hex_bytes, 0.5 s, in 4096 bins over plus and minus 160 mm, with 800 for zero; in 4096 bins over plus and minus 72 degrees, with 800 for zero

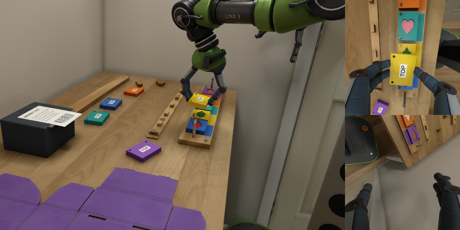R 382 166 1089, -33 91 24, -74 -41 54, 126, tips 0 -75 146, 12 74 147, -12 74 147. L 106 287 819, -6 99 13, 95 9 -29, 45, tips 0 30 145, 12 -31 147, -12 -31 146. Base. Camera 373, 4 39 92, 100 -9 0

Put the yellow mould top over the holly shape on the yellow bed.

7FC8028038008008000008008008008008008008008008008448348DE7C07D27DEC3E800800800800800800800800800800800800
